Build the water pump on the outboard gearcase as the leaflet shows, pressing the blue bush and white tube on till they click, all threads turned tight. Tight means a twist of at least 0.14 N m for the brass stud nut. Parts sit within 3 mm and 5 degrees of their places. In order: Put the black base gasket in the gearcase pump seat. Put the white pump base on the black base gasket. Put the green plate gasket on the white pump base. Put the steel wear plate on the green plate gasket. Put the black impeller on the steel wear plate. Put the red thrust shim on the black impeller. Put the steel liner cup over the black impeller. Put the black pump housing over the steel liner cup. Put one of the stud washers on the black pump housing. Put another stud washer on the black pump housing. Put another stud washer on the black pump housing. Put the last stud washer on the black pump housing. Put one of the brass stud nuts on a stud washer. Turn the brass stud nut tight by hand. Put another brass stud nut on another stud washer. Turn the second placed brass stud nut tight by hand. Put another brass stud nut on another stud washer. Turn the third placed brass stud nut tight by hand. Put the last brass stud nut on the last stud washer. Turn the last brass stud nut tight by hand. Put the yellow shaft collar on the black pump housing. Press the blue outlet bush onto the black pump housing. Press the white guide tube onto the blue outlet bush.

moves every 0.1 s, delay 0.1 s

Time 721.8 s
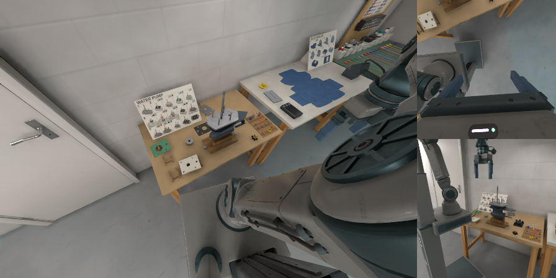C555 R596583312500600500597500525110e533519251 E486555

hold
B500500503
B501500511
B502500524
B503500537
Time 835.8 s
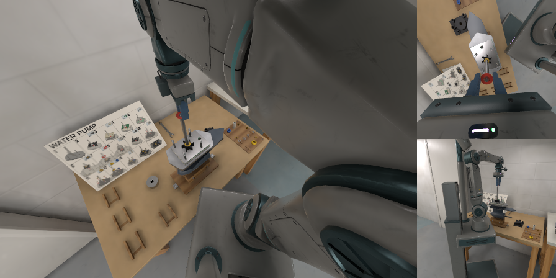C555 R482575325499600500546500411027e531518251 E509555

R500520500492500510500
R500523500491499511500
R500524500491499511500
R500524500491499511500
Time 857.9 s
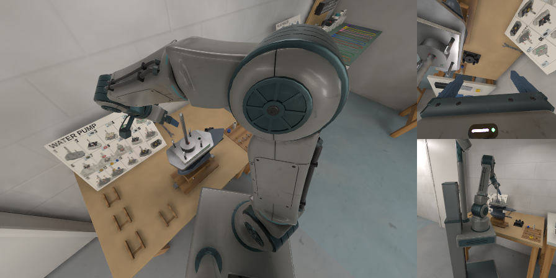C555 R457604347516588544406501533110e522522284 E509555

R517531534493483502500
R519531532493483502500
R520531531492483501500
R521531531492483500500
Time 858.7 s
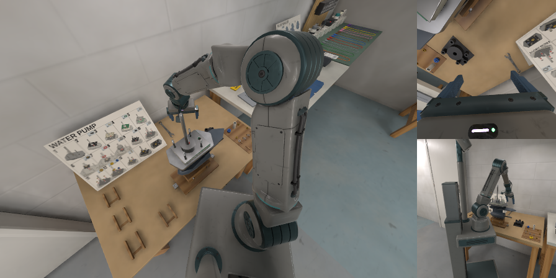C555 R472630374496596526401500484110e530530306 E509555

R526532525493483498500
R528533524493483498500
R528533523493482497500
R528534522493483496500
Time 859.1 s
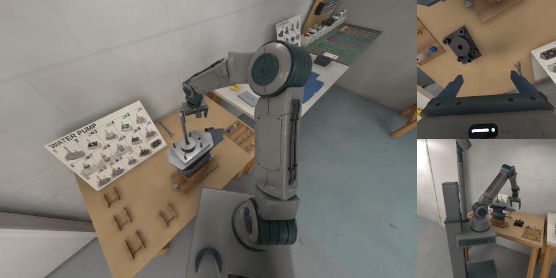C555 R483644385494599514409500460110e538540322 E509555

R527535521494483496500e524537534
R523538518495484496500e529544535
R518542514495486496500e527549533
R511539507497490497500e518541525
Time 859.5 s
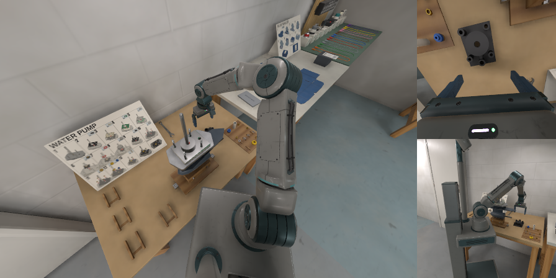C555 R494659393498600504421500438110e547555336 E509555

R504531503
R501519500
R499509499
hold
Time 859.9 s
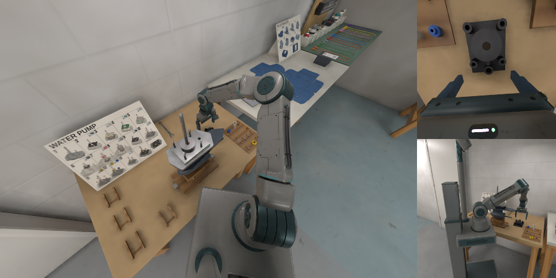C555 R497673395500600501427501431110e552568344 E509555

hold
hold
R500505500
R499512499
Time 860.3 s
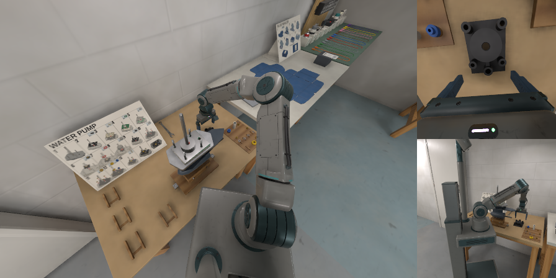C555 R497673395500600501427501431110e551568344 E509555

R498521499
R497525498
R498521499
R499513500
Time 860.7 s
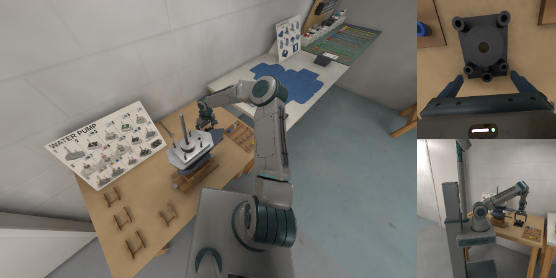C555 R496682395500600501427501432110e550572346 E509555

R500507500
R501505499
hold
hold
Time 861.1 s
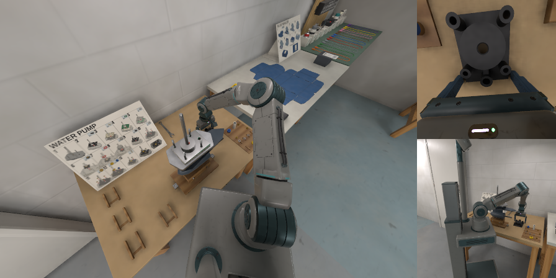C555 R496685395500600501427501431110e549575347 E509555

hold
R500500500
R500500500500500500484
hold
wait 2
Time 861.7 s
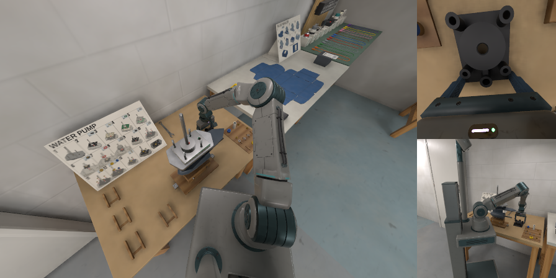C555 R496685395500600501427501431099e549575347 E509555

R500500500500500500492
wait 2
R500491500
R500481500
R500469500500505500500
R499462500499510500500
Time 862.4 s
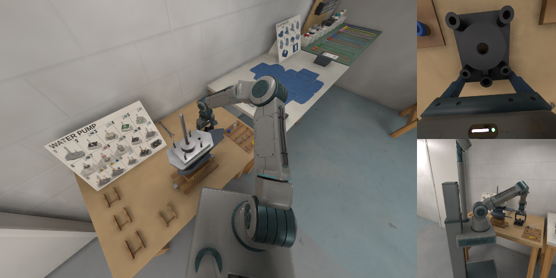C555 R496680395500600501427501432099e550572346 E509555

R496453500499515500500
R495448499500518500500
R493445499500519500500
R493445498499519500500
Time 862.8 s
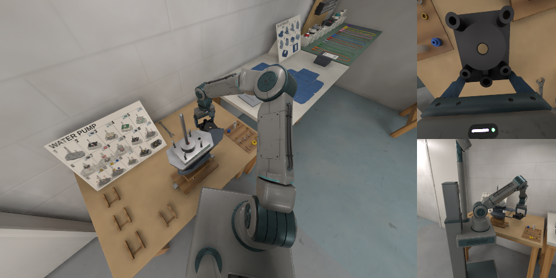C555 R495660394500600501413500451099e550561340 E509555

R492446499499518499500
R492446499500518499500
R492446497500519500500
R493446496500519500500
